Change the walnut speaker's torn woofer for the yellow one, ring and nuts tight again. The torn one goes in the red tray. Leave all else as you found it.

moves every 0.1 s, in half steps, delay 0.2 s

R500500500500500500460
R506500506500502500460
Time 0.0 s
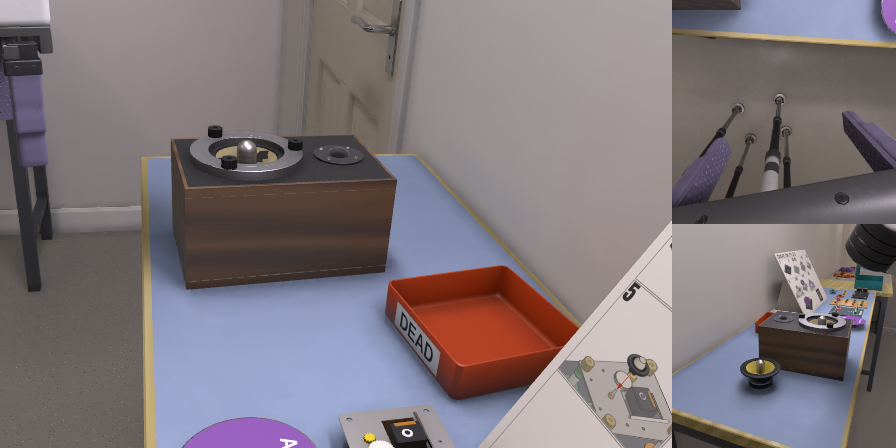C526 R437554392500600501550501413110e442519479

R513500515500506500460
R530500530500512500460e484510527
R548500548500520500460e462496545
R562502561500526500460e450490554
R569504569500530498471e448492552
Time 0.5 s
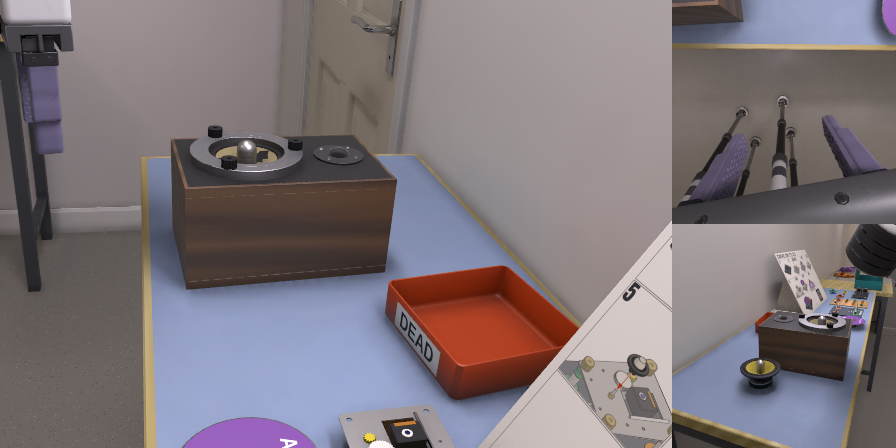C526 R444554399499600500541501409059e437520485

R573508574500530498500e456506545
R573514574500530500500e461506537
R567520569500530500500e468508530
R561524563502528498500e476512524
R548522548502522498500e479500516
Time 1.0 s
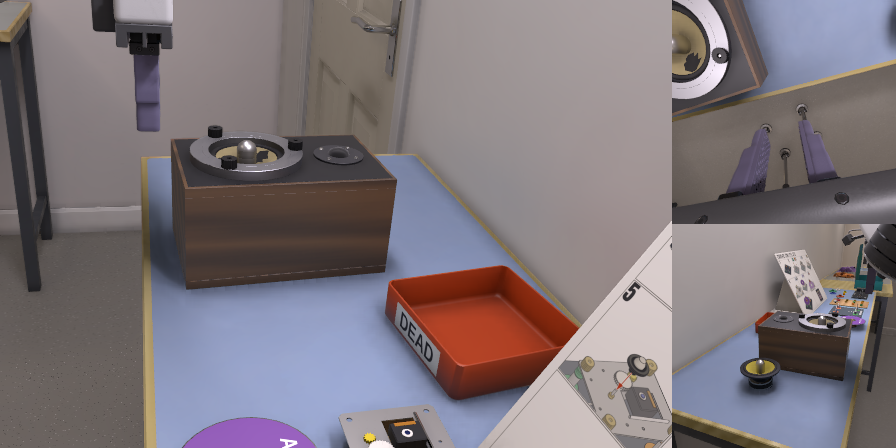C526 R463557418499600500515500401030e426521497

R532516531500516498500e483494511
R515508515e492496505
hold
hold
R500500500
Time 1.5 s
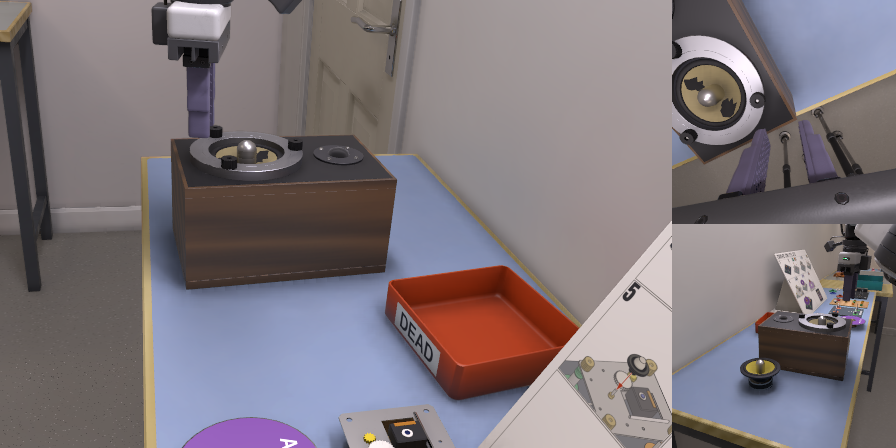C526 R470560426500600500502500400030e422521500

hold
R500500500500502500500
R504502502500510500500
R508506507500518500500
R513512513500534500500
R519514519500546500500e498508504
R522516522502552500500e492494503
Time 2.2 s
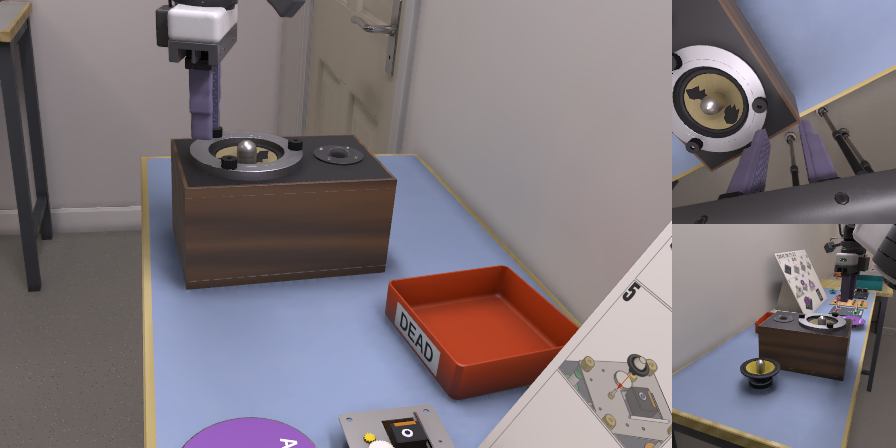C526 R472562427500600500487500401030e423524501

R520516522502550500500
R515512515500536500500
R509508511500522500500
hold
hold
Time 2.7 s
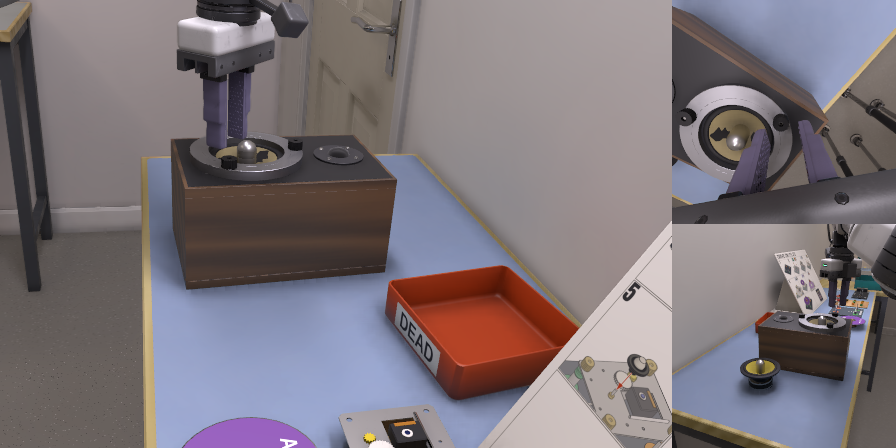C526 R476565432500600500452500412030e423526502

R500502500500502500500
R500512500500512500500
R500524500500522500500
R500530498500526500500
R500528498500524500470
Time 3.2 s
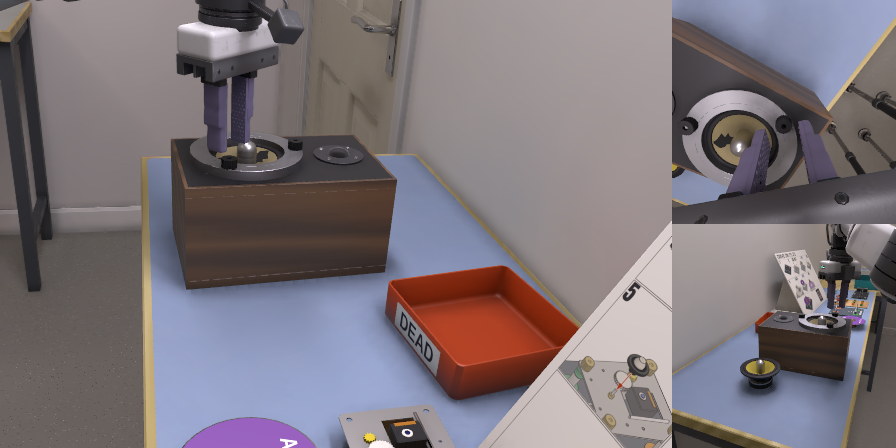C526 R476568432500600500444500417030e423529502

R500516500500514500500
hold
R500500500
hold
hold
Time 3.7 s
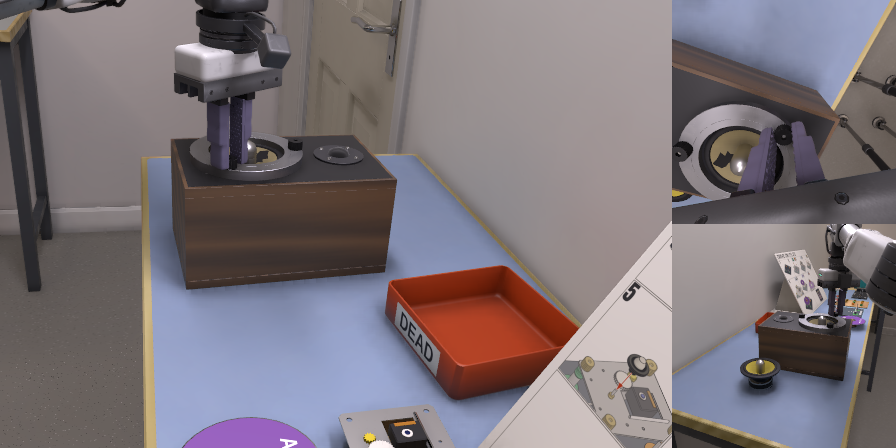C526 R477572432500600500435500424016e423532502

R500500500500494500500
R500500500500452500500
R500500500500406500500
R500500500500388500500
R500500500500384500500
R500500500498382500500e484456495
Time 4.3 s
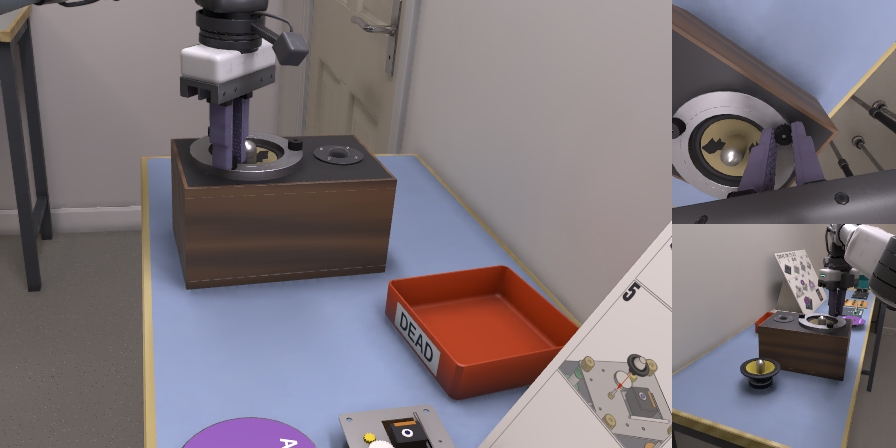C526 R477572432500600500475500403016e422527502

R500500500498384500500
R500500500500384500500
R500500500500382500500e494490502
R500500500498382498500e498500502
R500500500498384498500e500506502
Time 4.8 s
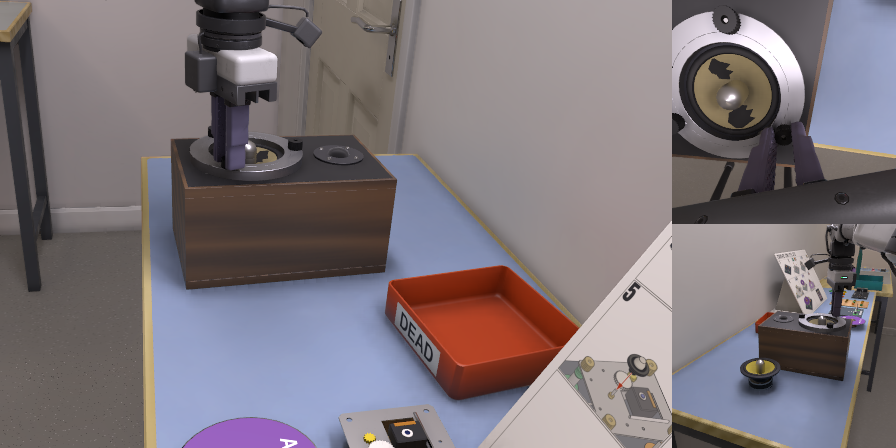C526 R477572432500600500575500434016e419518501

R500500500498384500500e498498500
R500500500498384500500e500506502
R500500500500382500500e498500502
R500500500500382500500e500506504
R500500500500384500500e498498502
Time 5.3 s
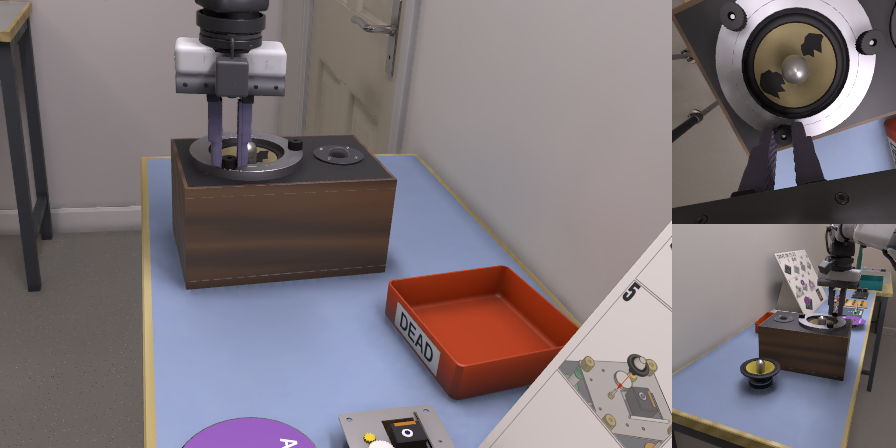C526 R477572432500600500593500537016e419518501

R500500500500384500500e500504502
R500500500500382498500e498500502
R500500500500382498500e500504502
R500500500498384500500
R500500500498384500500e498500502
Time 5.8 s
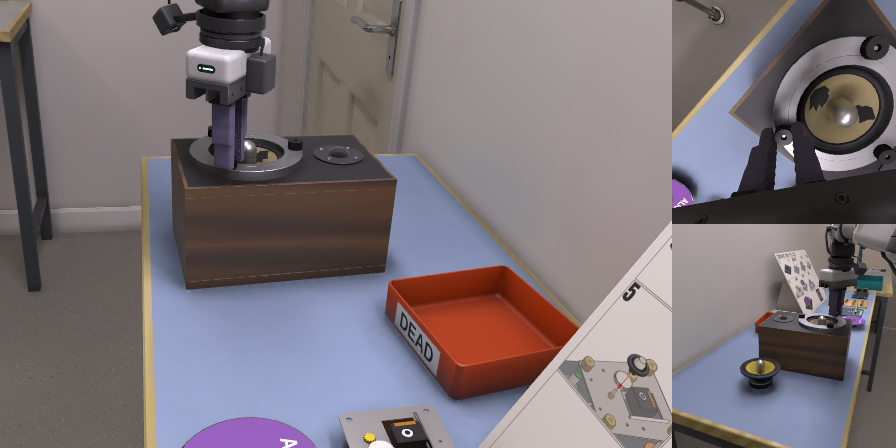C526 R477572432500600500509500600016e419518501

R500498500500382500500e498498502
R500498500500382500500e502506502
R500498500498384500500e498498500
R500498500498384500500e500504502
R500498500500382498500e498496500
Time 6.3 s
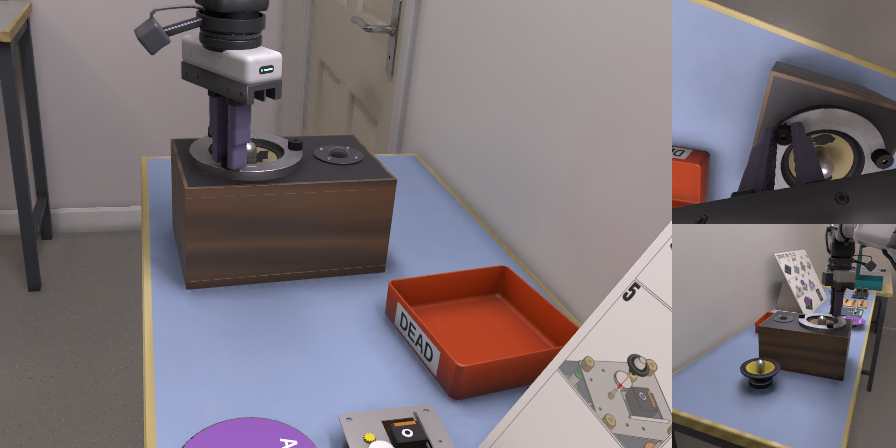C526 R477572432500600500415500553016e419518501

R500498500500390498500
R500498500500432500500
R500498500500476500500
hold
hold
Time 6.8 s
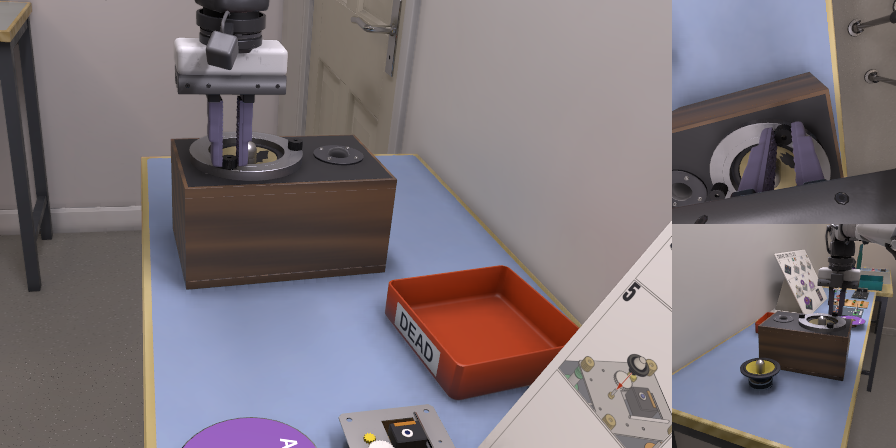C526 R477572432500600500404500471016e418514500

R500498500500500498510
R500498500500500498509
hold
hold
hold
hold
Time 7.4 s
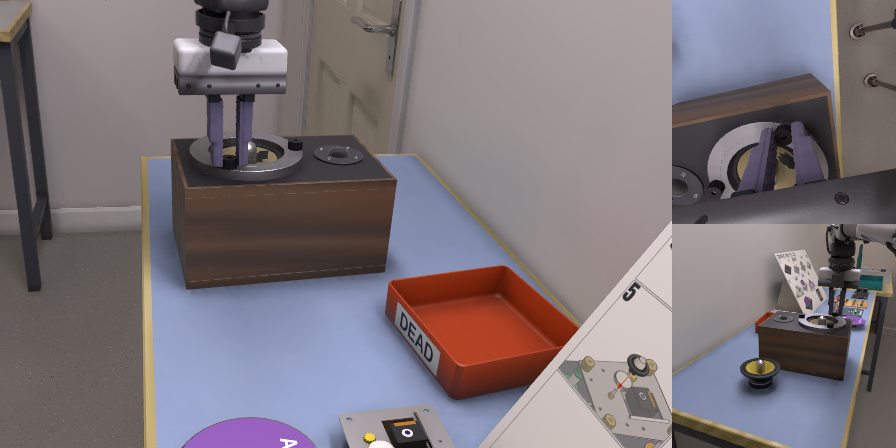C526 R477571432500600500404500471020e418514500

R500502500500508500500
R500502500500550500500
R500500500500594500500
R500500500500614500500e515546509
R500500500502616500500
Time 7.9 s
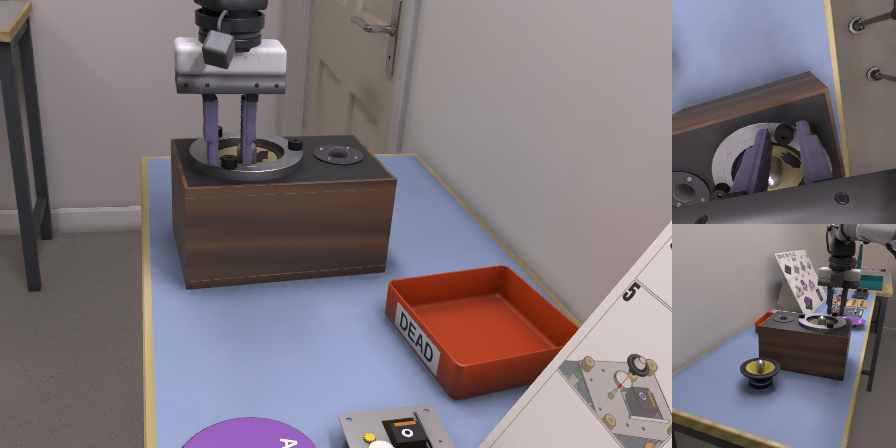C526 R477571432500600500400500496025e418518501

R500500500502616500500
R500500500502618500500e514544505
R500500500500618500500
R500502500500618500500e500502500
R500500500502618500500
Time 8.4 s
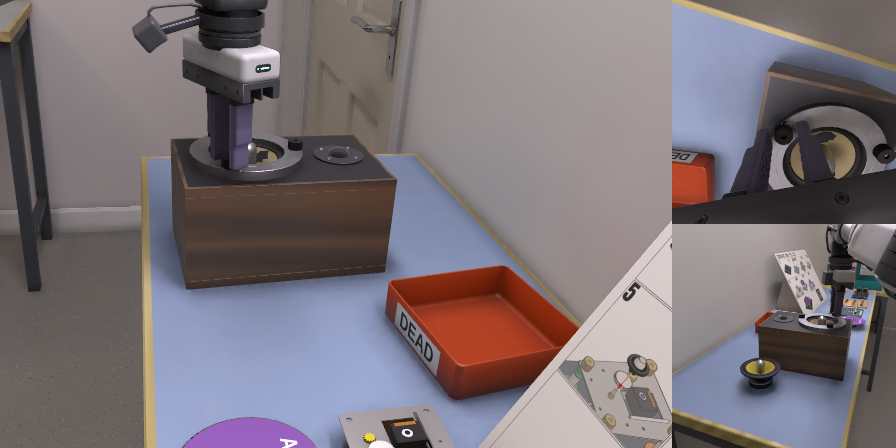C526 R477571432500600500451500587025e422530502

R498498500502616500500e500494498
R500500498500616500500e500500500
R500500500500618500500e502506500
R500500500500618500500e500496498
R500500500500618500500
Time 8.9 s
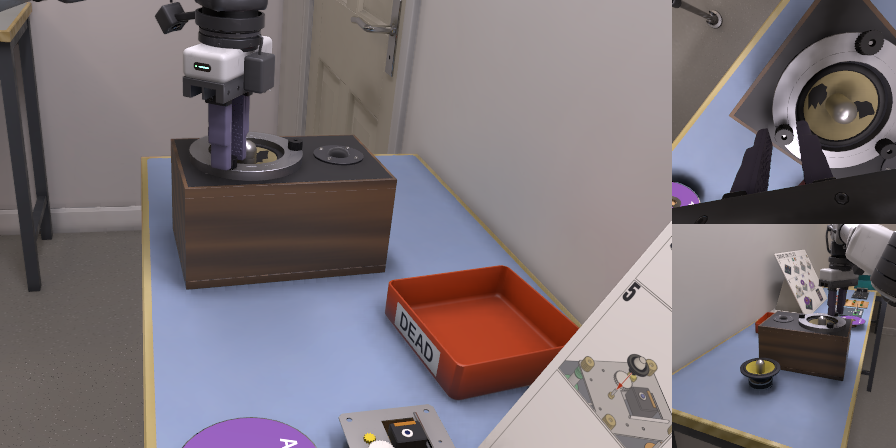C526 R477571432500600500556500583025e422529502

R500500500502618500500e498494500
R500502500502618500500
R500500500500616500500e500502500
R500500500500618500500e498496500
R500500502502618500500
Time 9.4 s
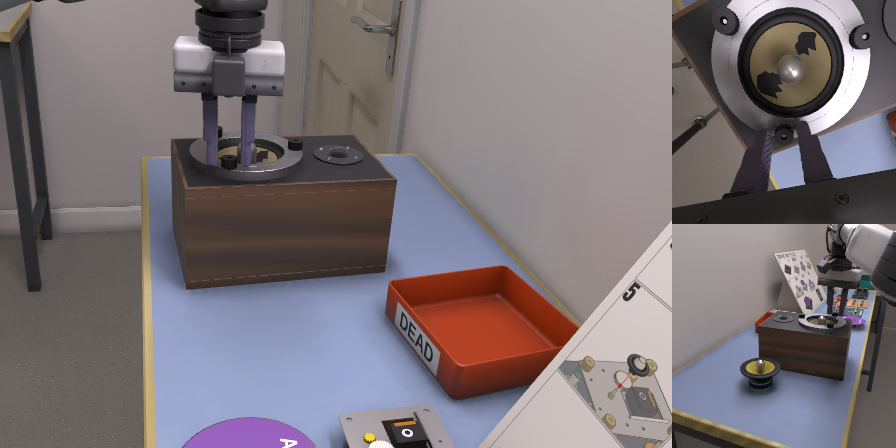C526 R477571432500600500599500487025e422529502

R500500500500618500500e500498500
R500500500500616500500
R500500500502608500484e500500500
R500500498502570500500
hold
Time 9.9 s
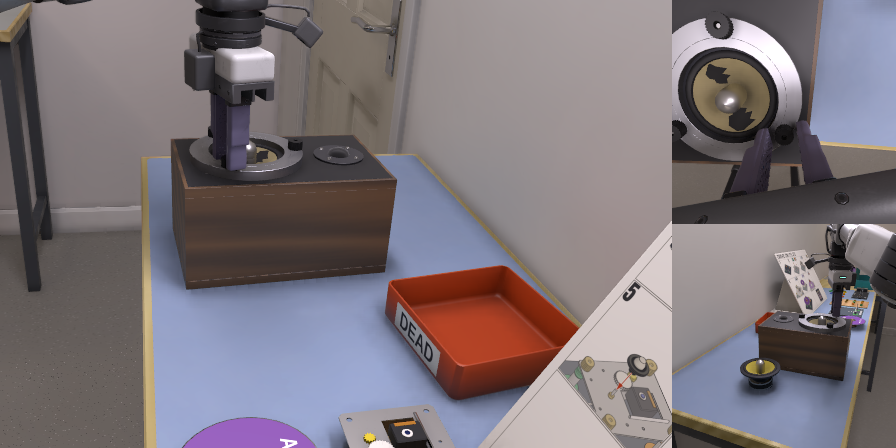C526 R476571432500600500534500406025e422529502

Re498492500
R500500500
R500500500498500500500
R500500500498492500500
R500500500500450500500
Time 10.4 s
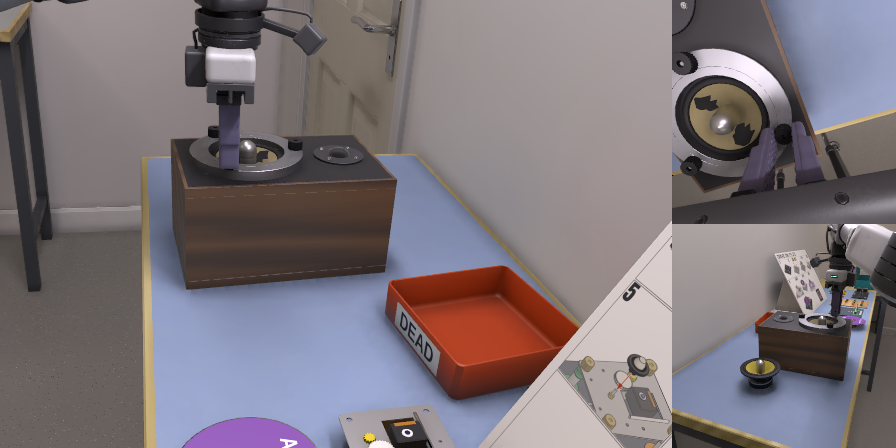C526 R477571432500600500514500401016e422528502

R500500500500406500500
R500500500498386500500
R500500500498382500500
R500500502500380500500
R500500502500380500500e492480497
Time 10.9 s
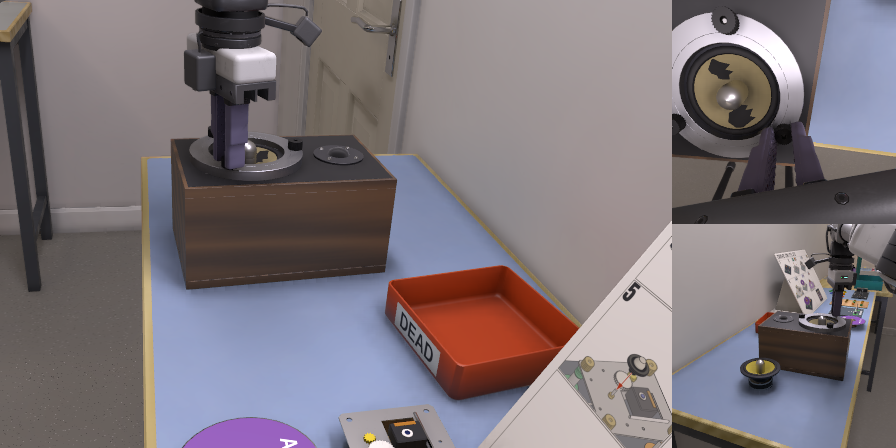C526 R477571432500600500574500433016e420521501

R500500502500380500500e494488500
R500500502500382500500e500502502
R500500502500382500500e498498500
R500500502498380500500e500506502
R500500502498380500500e496498502
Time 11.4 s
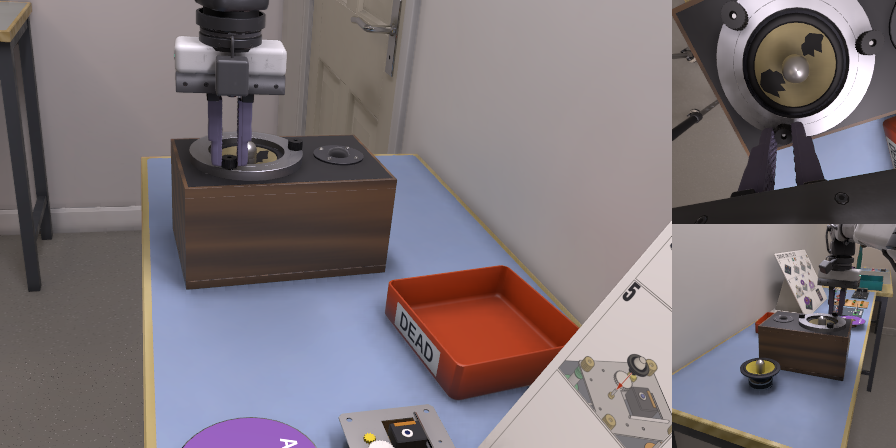C526 R477571432500600500593500538016e419518501

R498500502500380500500e500504502
R498500502500380500500e498498500
R498500500500382500500e502504500
R498500500500382500500e500498500
R498500500498382500500e500504502
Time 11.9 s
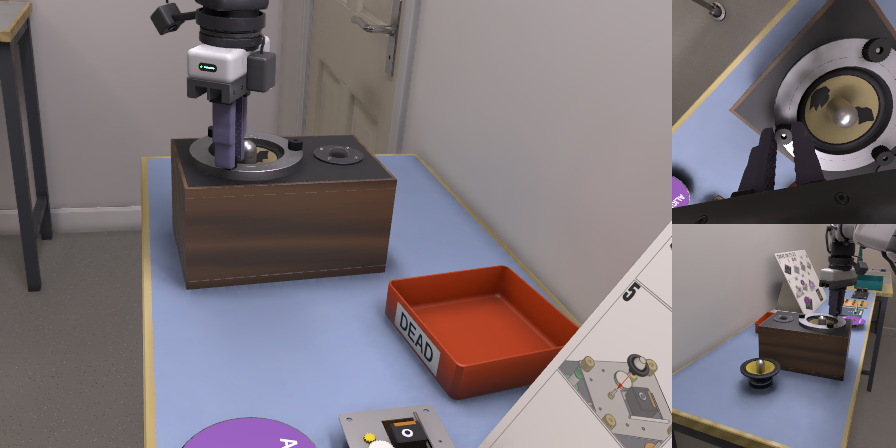C526 R477571432500600500506500600016e419518501

R498500500498380500500e498496500
R498500500498380500500e502506500
R498500500498382500500e498498500
R498500500498382500500e498498500
R498500500498380500500e498496500
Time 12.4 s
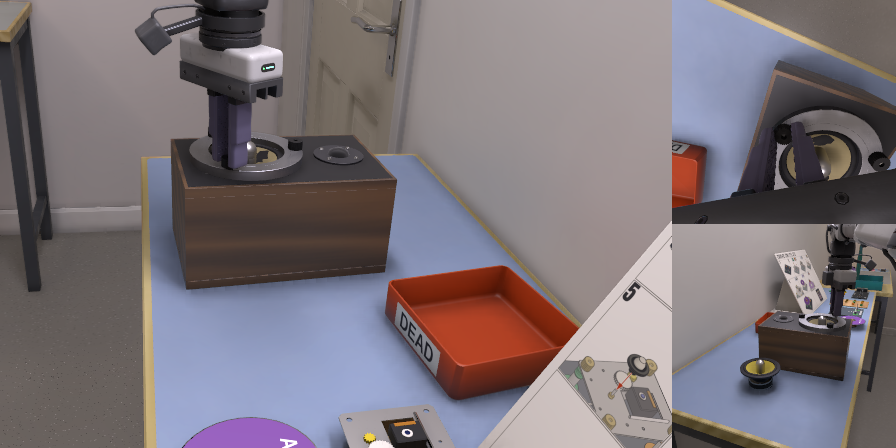C526 R477571432500600500413500549016e418517501

R500500500500388500500
R500500500500430500500
hold
hold
hold
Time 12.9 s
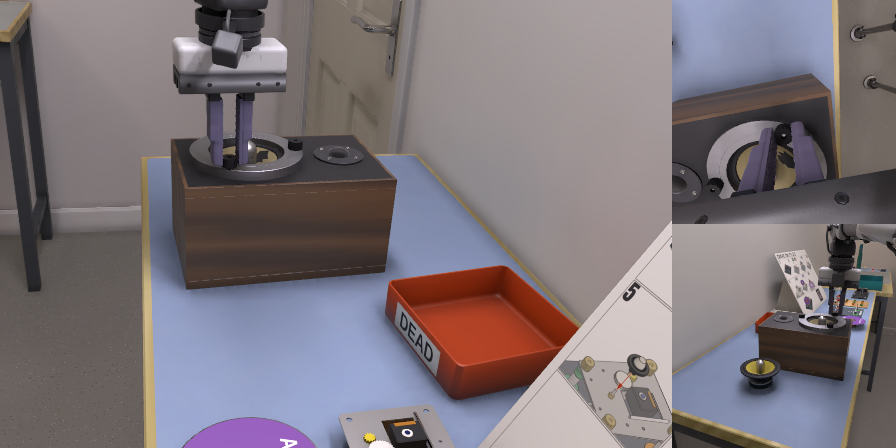C526 R477571432500600500406500465016e417514500

R500500500500500500510
R500500500500500500509
hold
hold
hold
hold
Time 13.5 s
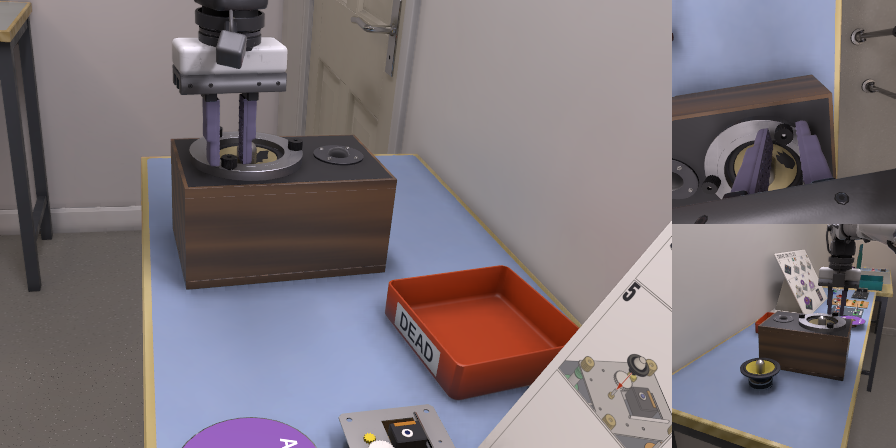C526 R477571432500600500406500465026e417514500

R500500500500526500500
R500500500500574500500e512534507
R500500498500608500500
R500500500500618500500
R500500500502618500500e516542505
R500500500502618500500
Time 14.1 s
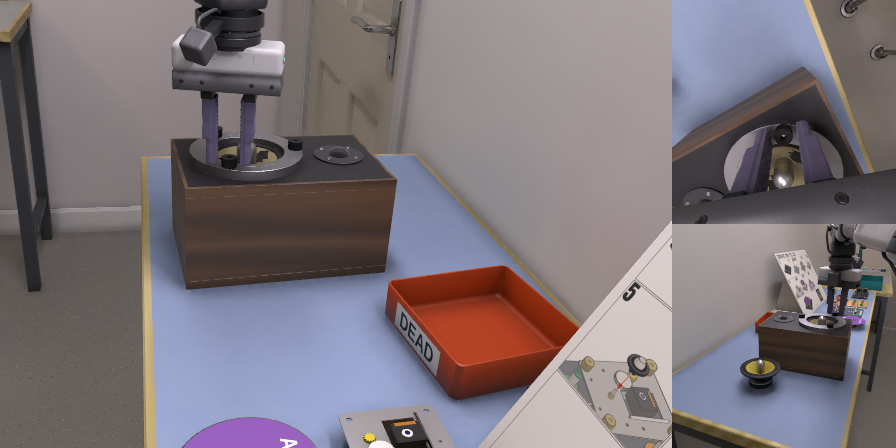C526 R477571432500600500403500522025e420522502

R500500498500620500500
R500500500500620500500e504510500
R500500500502618500500
R500500500502618500500e498498502
R500500500500620500500e498496500
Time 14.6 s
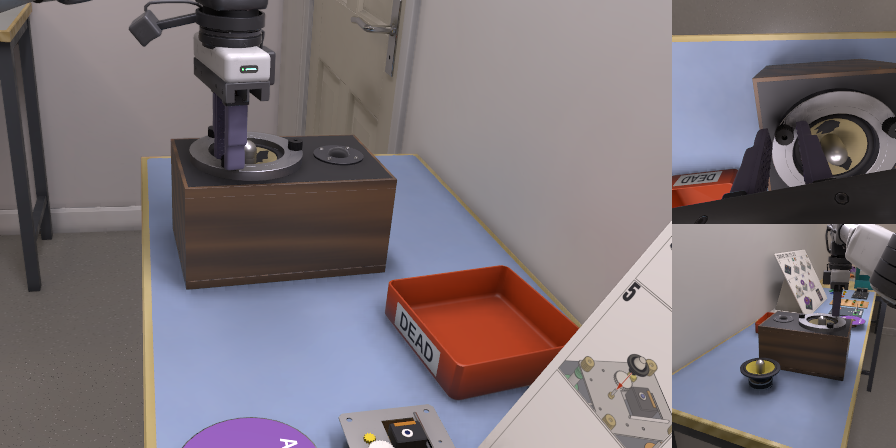C526 R477571432500600500478500597025e422529502

R500500500500620500500
R500500500500618500500e498496500
R500500500500618500500
R500498500502620500500e498494500
R500500500502620500500e500498500
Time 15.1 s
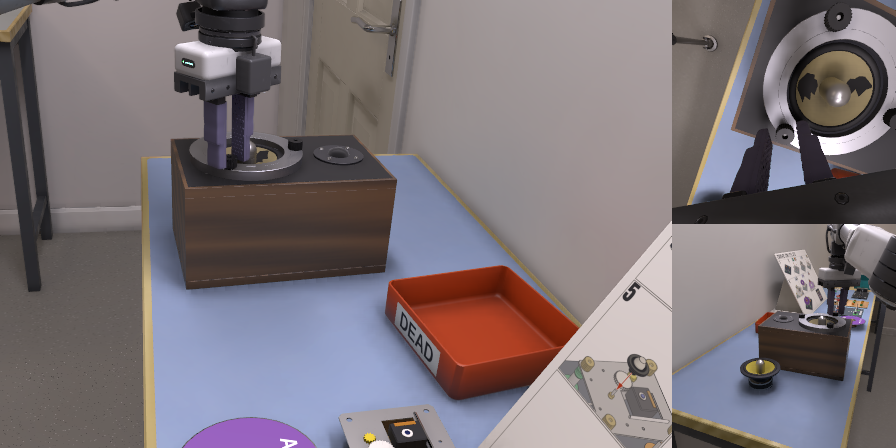C526 R477571432500600500578500563025e422529502

R500500500500618500500e498496500
R500500500500618500500e498500502
R500500500500620500500
R500500500502620500500e500498500
R500502500502620500500e500494498
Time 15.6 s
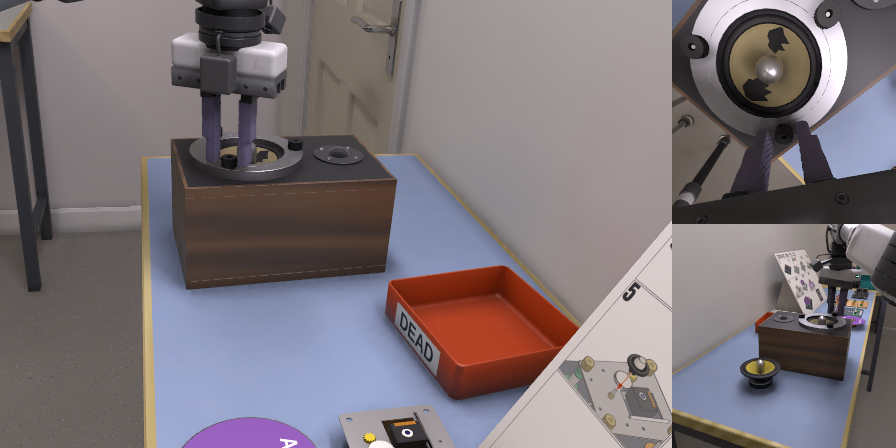C526 R477571432500600500590500457025e423530502

R500500500502618500500e498492500
R500500500500592500484e496490500
R500500502500544500500
R500500500500512500500
hold
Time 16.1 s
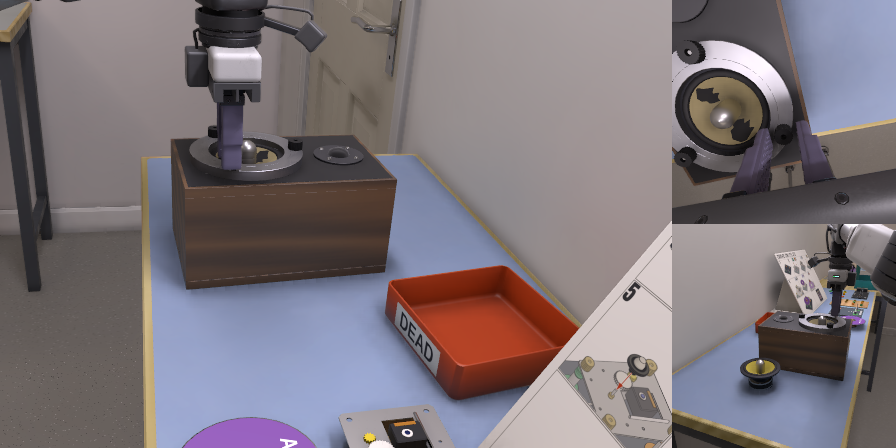C526 R477571432500600500516500401025e422527502

hold
R500500500
R500500500500472500500
R500500500500426500500
R500500500500394500500
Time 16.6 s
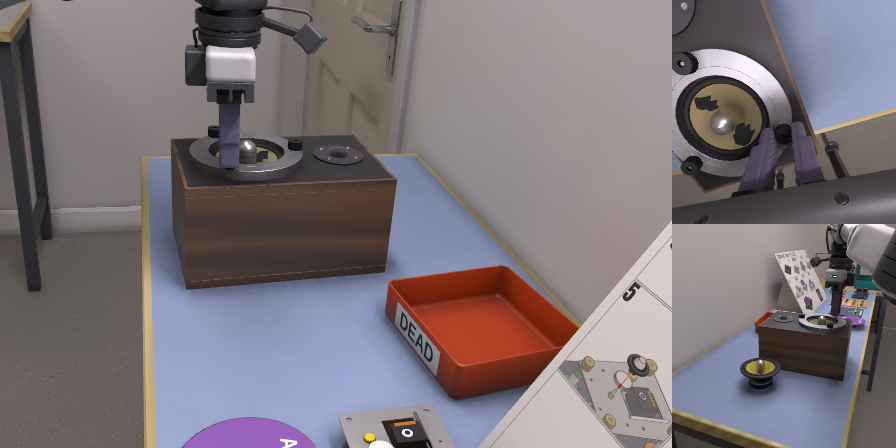C526 R477571432500600500522500402016e422527502

R500500500498382500500
R500500502498380500500e483454493
R500500502498380500500e492482497
R500500502500382500500
R500500500500382500500e500502502
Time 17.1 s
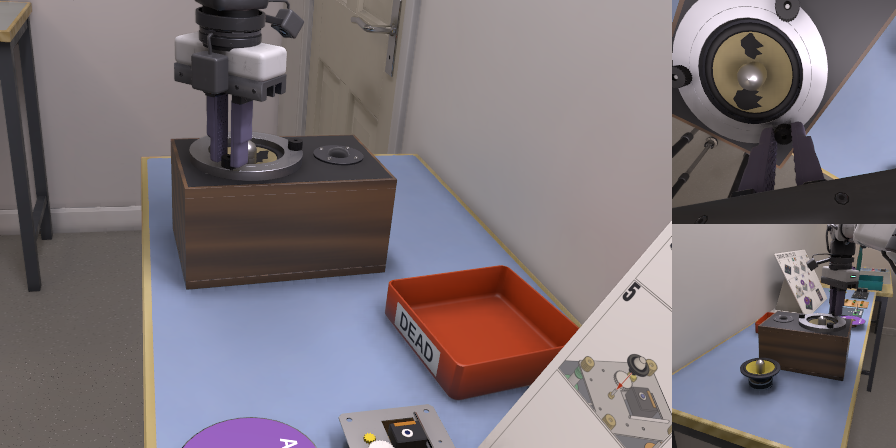C526 R477571432500600500596500473016e419518501

R500500502500380500500e498500502
R500500502498380500500e500506502
R500500502500380500500e498498500
R500500500500382500500e500504502
R500500500500382500500e500502502
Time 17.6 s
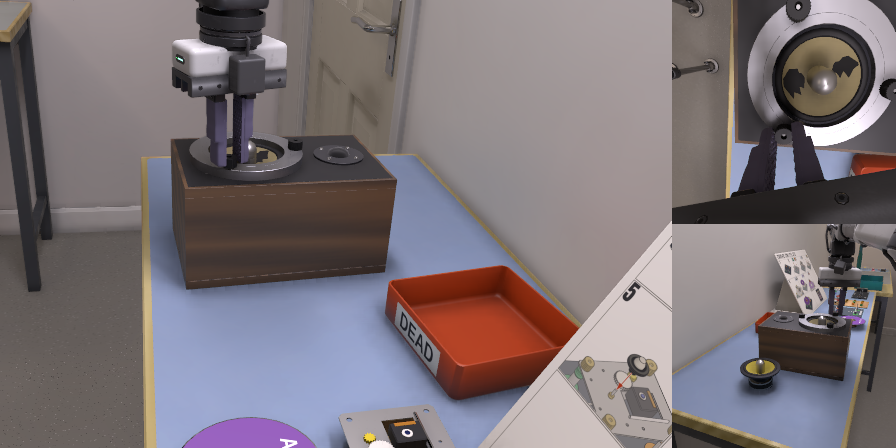C526 R477571432500600500567500575016e419517501

R498500500500380500500e502508504
R498500500500380500500e498500502
R498500500498382500500e500504502
R498500500498382500500e498498500
R498498500500380500500e500500500
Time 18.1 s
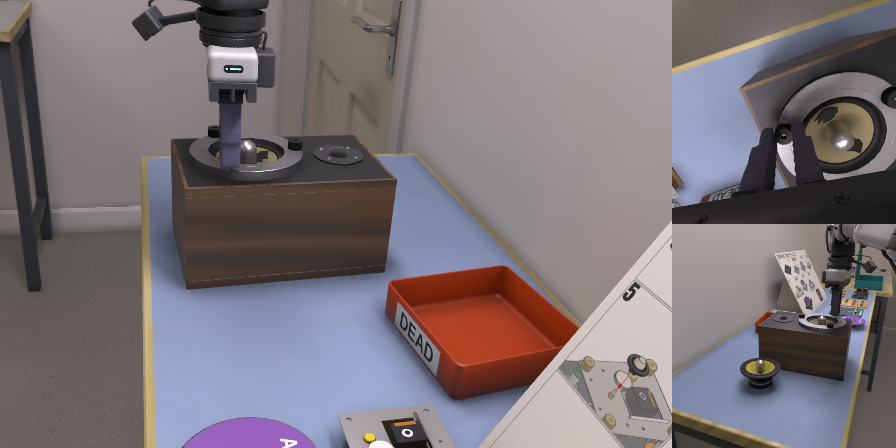C526 R477571432500600500462500593016e419518501

R498498500500380500500e498498500
R500498500498380500500e500504502
R500498500498380500500
R500498500498382500500e488468493
R500498500500408500500
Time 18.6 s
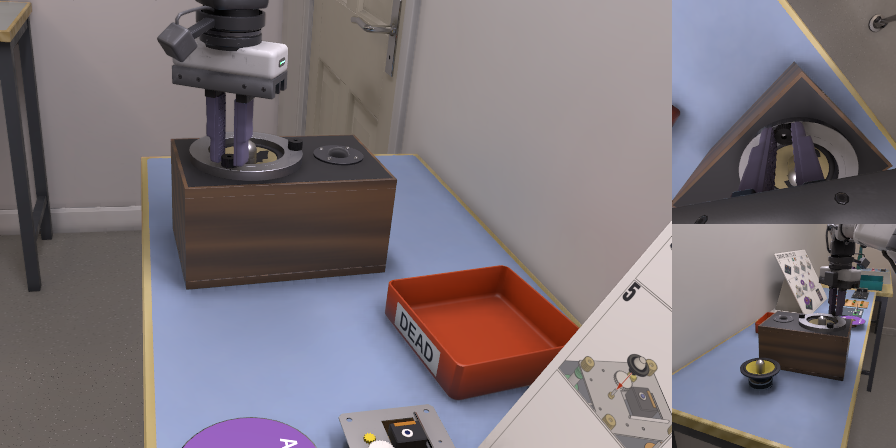C526 R477571432500600500400500506016e418516501

R500498500500456500500
R500498500500488500500
hold
hold
R500498500500502500510
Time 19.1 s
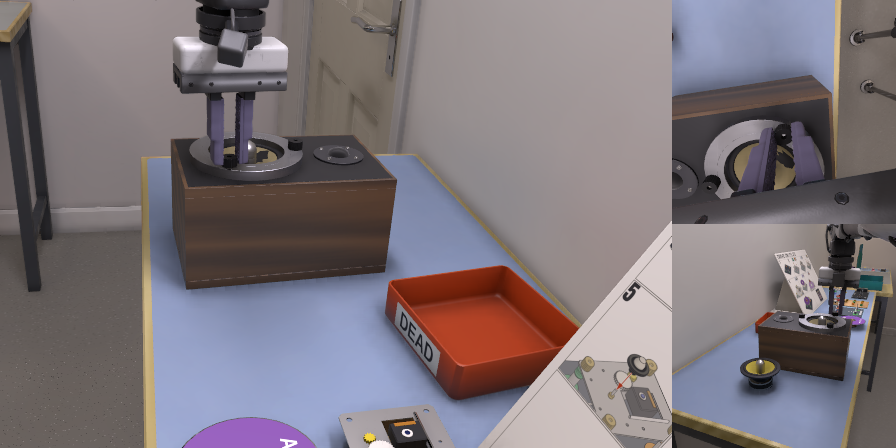C526 R477571432500600500407500464016e417512499

R500498500500502500509
R500498500500500500500
hold
hold
hold
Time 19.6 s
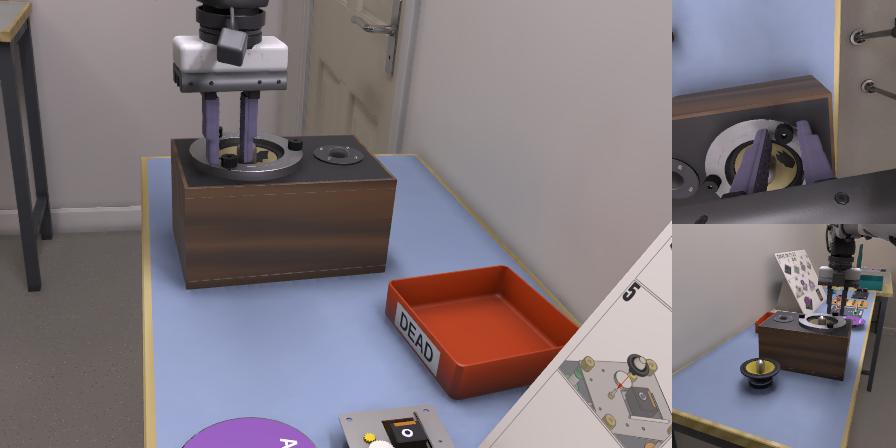C526 R477571432500600500407500464025e417512499

R500502500500526500500
R500502500500574500500
R500500500500608500500e515546511
R500500500500618500500
R500500500502618500500
R500500500502618498500e516542505
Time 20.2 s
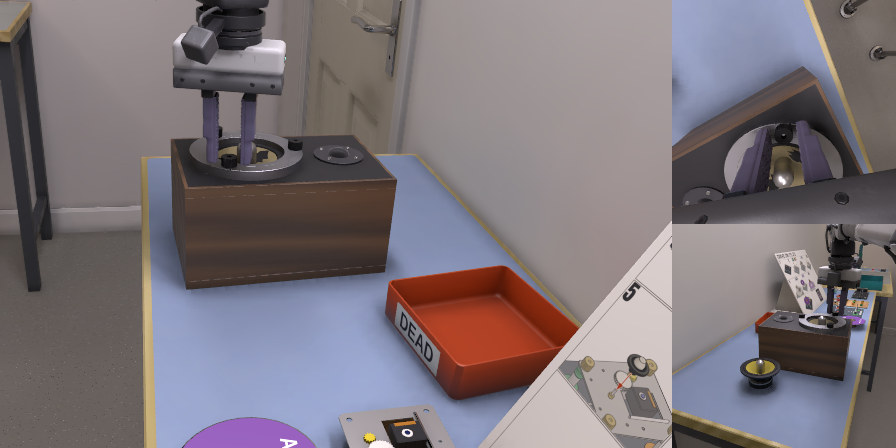C526 R477571432500600499402500522025e419520501

R500500500500620500500
R500500498500620500500e510526501
R500500500500618500500e500502500
R498500500502618500500
R500500500502618500500e500500500
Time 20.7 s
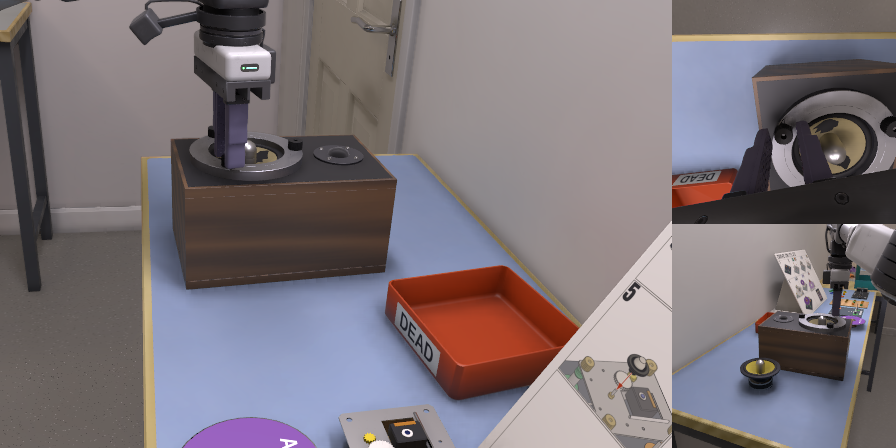C526 R477571432500600500477500597025e422528502

R500500498500620500500e500500500
R500500500500620500500e498498502
R500500500500618500500e498498502
R500500500500618500500e500502500
R500500500500620500500e498496500
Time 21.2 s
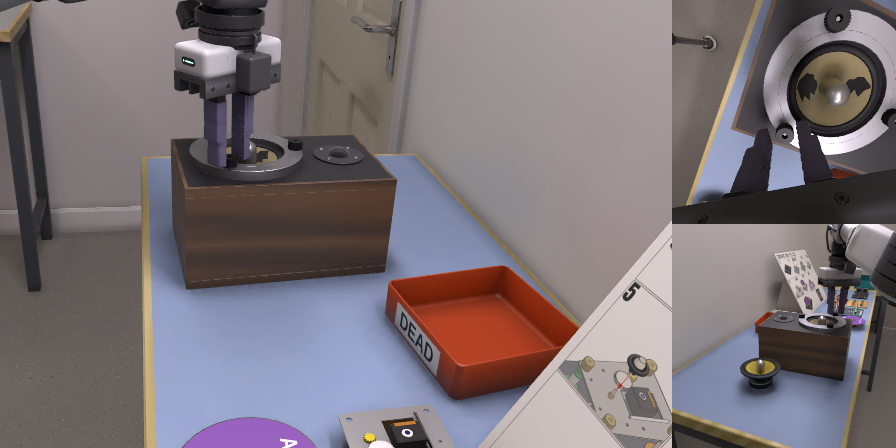C526 R477571432500600500578500563025e422528502

R500500500502620500500
R500500500502618500500e502504500
R500500500500618500500e500502500
R500500502500618500500e498498500
R500500500500620500500e498494500
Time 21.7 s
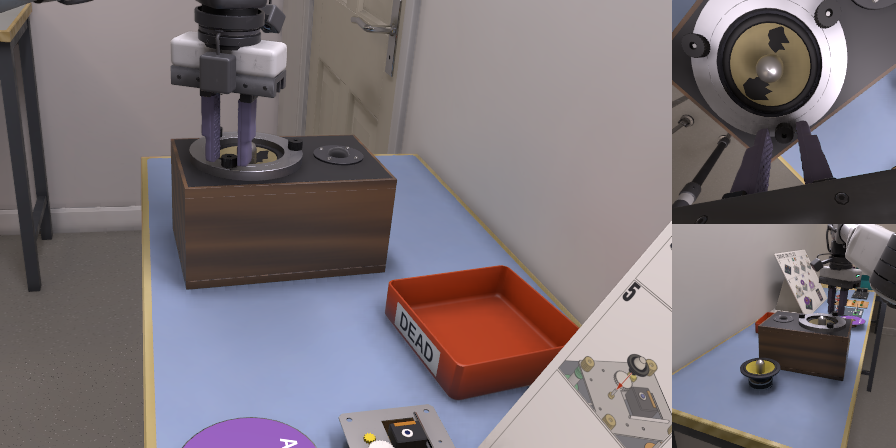C526 R477571432500600500591500458025e422529502

R500500500502620500500
R500500500502592500484e500498500
R500502500500544500500
hold
hold
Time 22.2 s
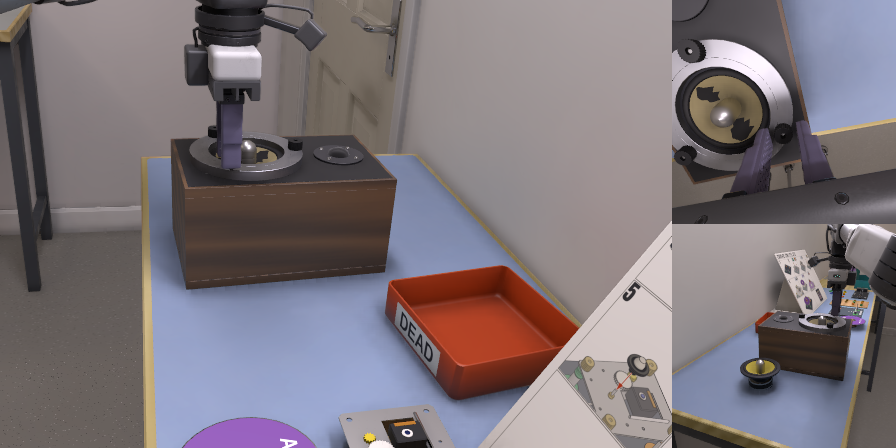C526 R477571432500600500517500401024e422528502

R500498500500500500500
hold
R500498500500472500500
R500498500500426500500
R500498500500394500500
R500498500500382500500
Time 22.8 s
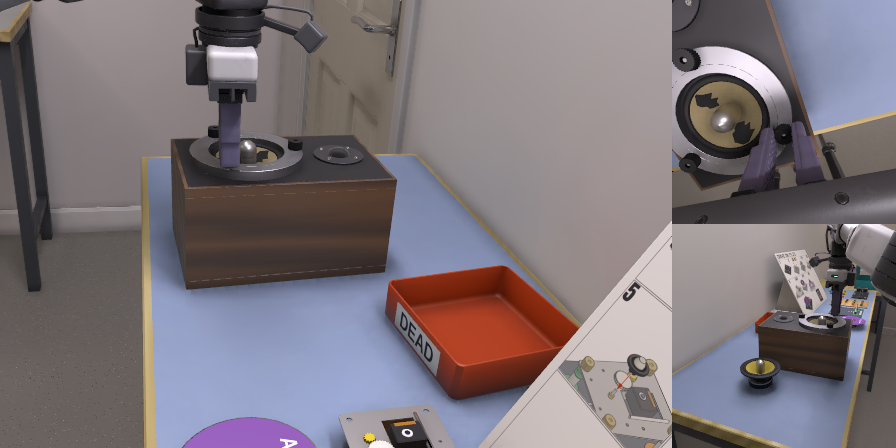C526 R477571432500600500530500405017e421526502

R500498500498380500500
R500498500498380500500e490476497
R500498502498382500500e494486498
R500498500500382500500e500500500
R500496500500380500500e498498500
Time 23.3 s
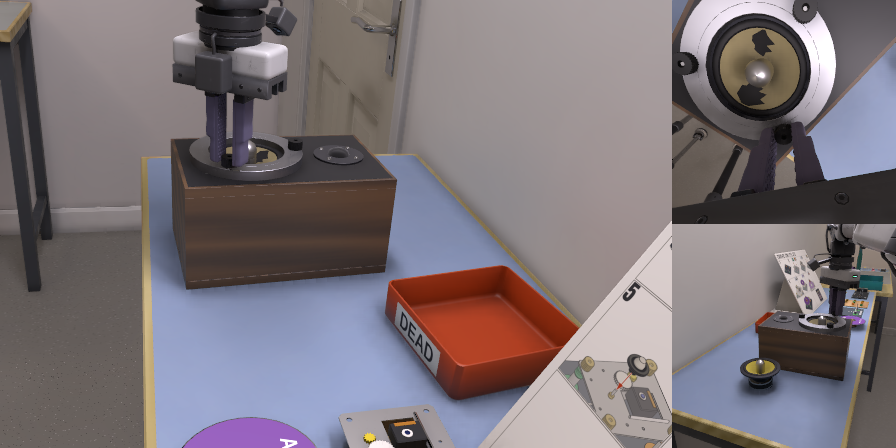C526 R477571432500600500599500484017e419518501

R500496500500380500500e500502502
R500496502500380500500e498496500
R500496500500382500500e498498502
R500496500500382500500e498496500
R500496500498380498500e500502500
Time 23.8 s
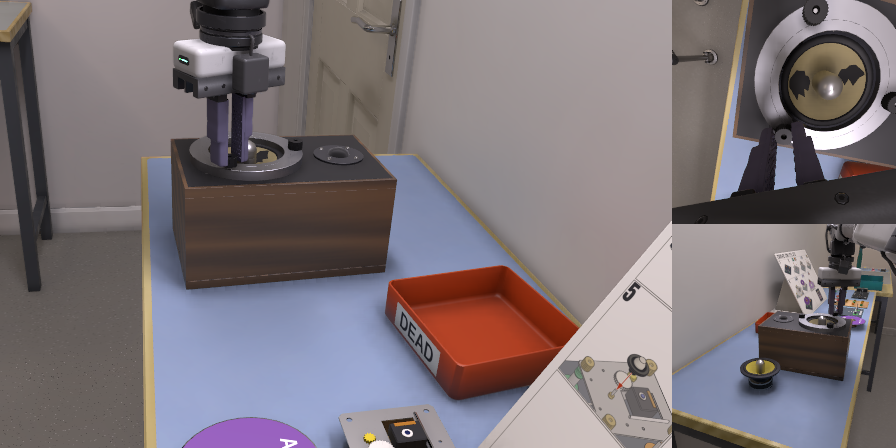C526 R477571432500600500557500582017e419518501

R498496500500380498500e496496502
R498500500500382500500e500502502
R500500500498382500500e500498498
R500500500498380500500e500502500
R500500500500380500500e500496498
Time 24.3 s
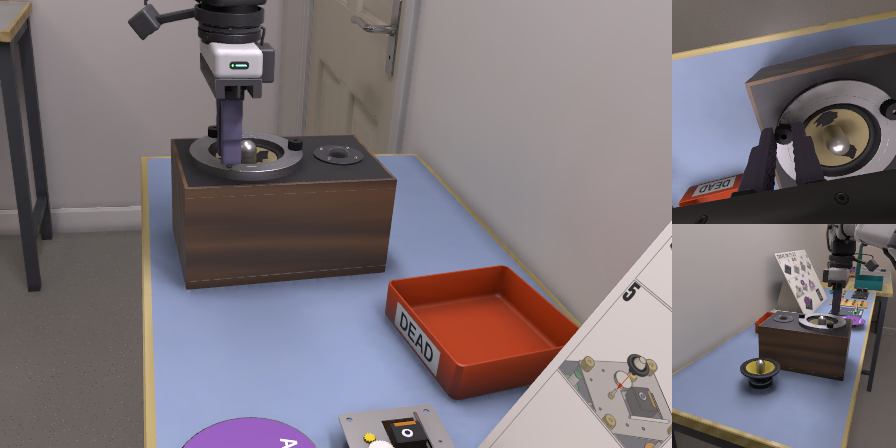C526 R477570432500600500451500587017e418518501

R500500500500382500500e502502500
R500498500498382500500e498496500
R500498500498380500500
R500500502500406500500
R500500500500456500500
